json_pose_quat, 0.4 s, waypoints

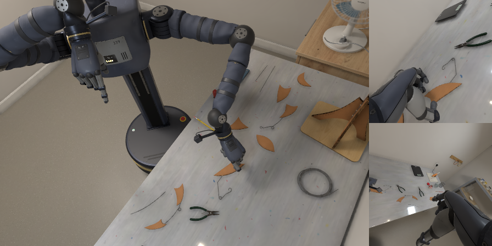R 441 23 1296, 0 0 -100, 100 0 0, 72, tips 15 -12 123, 15 105 124, 6 43 74, -10 40 66, -21 39 60. L 582 373 849, 0 0 -100, -93 -37 0, 32, tips 16 -14 109, 16 -79 109, 6 -43 74, -10 -41 66, -22 -39 60. Camera 980 249 1820, -55 -3 -84, 17 98 -14
{"right": {"position": [0.441, 0.023, 1.296], "rotation": [0.000, 0.707, 0.707, 0.000], "gripper": 0.072, "thumb": [0.015, -0.012, 0.123], "index": [0.015, 0.105, 0.124], "middle": [0.006, 0.043, 0.074], "ring": [-0.010, 0.040, 0.066], "little": [-0.021, 0.039, 0.060]}, "left": {"position": [0.582, 0.373, 0.849], "rotation": [0.002, -0.827, 0.563, 0.000], "gripper": 0.032, "thumb": [0.016, -0.014, 0.109], "index": [0.016, -0.079, 0.109], "middle": [0.006, -0.043, 0.074], "ring": [-0.010, -0.041, 0.066], "little": [-0.022, -0.039, 0.060]}}

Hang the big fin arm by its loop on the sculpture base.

{"right": {"position": [0.441, 0.023, 1.295], "gripper": 0.071, "index": [0.016, 0.106, 0.124]}, "left": {"position": [0.586, 0.390, 0.794], "rotation": [-0.006, -0.840, 0.542, 0.001], "thumb": [0.015, -0.014, 0.109], "index": [0.016, -0.080, 0.109], "little": [-0.021, -0.039, 0.059]}}
